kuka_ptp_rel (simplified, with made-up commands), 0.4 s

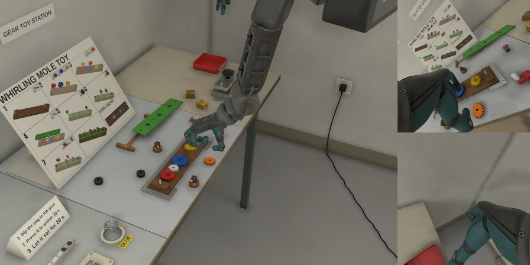R joints 81 17 -91 91 -126 88 -57, 560 25 200, -1 32 -95, 74 -64 -22, 72, tips 15 -12 123, 16 105 124, 6 44 75, -10 40 66. L joints 27 119 -107 119 130 30 -27, 134 621 50, -4 11 -99, -90 -44 -1, 30, tips 16 -16 107, 16 -78 108, 7 -43 74, -10 -40 66. Torso joints 385. Base. Camera -514 1403 862, 52 -61 -59, -75 -66 1

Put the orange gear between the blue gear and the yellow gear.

R: GRIP(71.9)
L: PTP_REL {A1 -2.29, A2 -2.87, A3 0.40, A4 1.29, A5 6.94, A6 4.27, A7 -3.98}
L: GRIP(30.1)
